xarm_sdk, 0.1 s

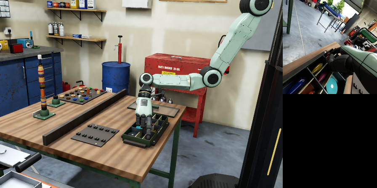R 542 248 26, -1 6 -100, -11 99 6, 0, tips 42 93 113, 37 131 145, 7 48 77, -14 45 71. Base. Camera 396 1270 562, 16 -93 -32, -98 -19 5
arm.set_servo_cartesian([541.8, 248.2, 26.3, 176.7, 0.0, -173.9])
arm.set_gripper_position(0)
arm.move_thumb(41.8, 92.9, 113.2)
arm.move_index(37.0, 131.2, 145.2)
arm.move_middle(7.1, 48.0, 77.4)
arm.move_ring(-13.5, 45.3, 70.8)
base.move(0.0, 0.0, 0.0)

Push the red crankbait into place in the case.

arm.set_servo_cartesian([541.7, 244.1, 45.9, 176.8, 0.0, -173.9])
arm.move_thumb(41.7, 93.1, 113.5)
arm.move_index(37.1, 130.8, 145.4)
arm.move_middle(7.1, 48.0, 77.3)
arm.move_ring(-13.5, 45.2, 70.8)
